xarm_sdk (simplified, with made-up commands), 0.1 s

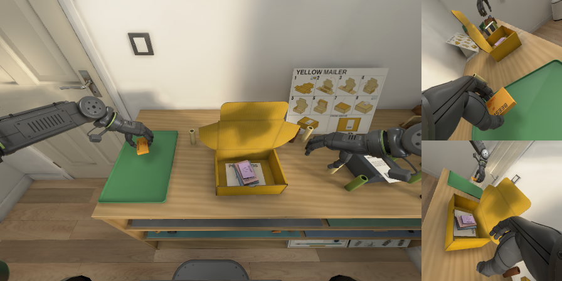R 399 -322 194, 9 11 -99, 64 76 14, 55, tips 12 6 104, 17 73 105, 4 73 105, -10 74 102, -23 75 91. L 523 263 112, 0 1 -100, -26 97 1, 36, tips 13 -15 104, 17 -64 105, 3 -64 105, -10 -63 102, -23 -61 92. Base. Head 0 49. Camera 131 0 583, 66 0 -75, 0 -100 0
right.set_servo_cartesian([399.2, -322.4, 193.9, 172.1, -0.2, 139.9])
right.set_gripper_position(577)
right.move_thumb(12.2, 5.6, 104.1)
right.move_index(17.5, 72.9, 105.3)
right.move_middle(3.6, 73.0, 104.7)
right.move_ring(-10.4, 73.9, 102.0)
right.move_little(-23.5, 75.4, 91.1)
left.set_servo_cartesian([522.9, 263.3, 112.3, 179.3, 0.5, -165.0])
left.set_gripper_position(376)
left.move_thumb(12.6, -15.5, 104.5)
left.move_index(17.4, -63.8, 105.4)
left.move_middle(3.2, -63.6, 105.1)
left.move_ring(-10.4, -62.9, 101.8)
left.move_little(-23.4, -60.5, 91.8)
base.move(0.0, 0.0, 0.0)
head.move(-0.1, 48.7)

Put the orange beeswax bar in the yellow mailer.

right.set_servo_cartesian([399.3, -322.5, 193.9, 172.2, -0.2, 139.9])
right.set_gripper_position(579)
right.move_thumb(12.2, 5.4, 104.0)
right.move_index(17.4, 72.7, 105.2)
right.move_middle(3.5, 72.9, 104.8)
right.move_ring(-10.4, 73.7, 102.0)
right.move_little(-23.5, 76.0, 91.3)
left.set_servo_cartesian([475.7, 215.3, 116.4, 179.6, -0.1, -165.8])
left.set_gripper_position(219)
left.move_thumb(12.2, -28.5, 102.3)
left.move_index(17.3, -56.2, 104.4)
left.move_middle(3.3, -60.3, 104.8)
left.move_ring(-10.2, -60.7, 101.4)
left.move_little(-23.3, -61.0, 91.8)
base.move(0.0, -0.1, 0.0)
head.move(-0.2, 48.6)
